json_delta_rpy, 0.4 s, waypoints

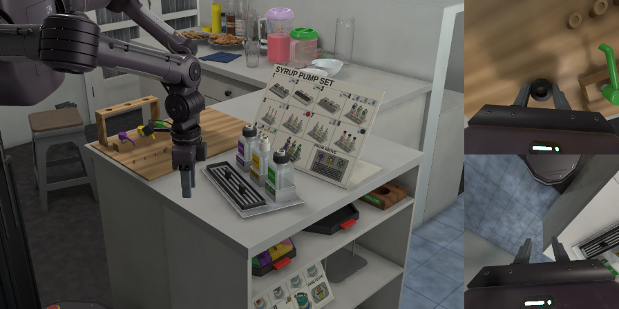R 491 -155 159, 0 0 -100, 4 100 0, 40. L 390 533 23, 0 0 -100, -96 -27 0, 42. Base. Camera 680 -1274 783, -7 90 -43, 100 7 -1

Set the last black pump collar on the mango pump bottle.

{"right": {"position": {"x": -0.2, "y": 0.0, "z": 0.1}, "rotation": {"roll": 0.1, "pitch": 0.0, "yaw": 0.0}}, "left": {"position": {"x": 0.4, "y": -0.3, "z": 7.0}, "rotation": {"roll": -0.1, "pitch": 0.0, "yaw": 0.0}, "grip": 0.29}, "base": {"forward": 0.0, "left": 0.1, "turn_left": 0.0}}
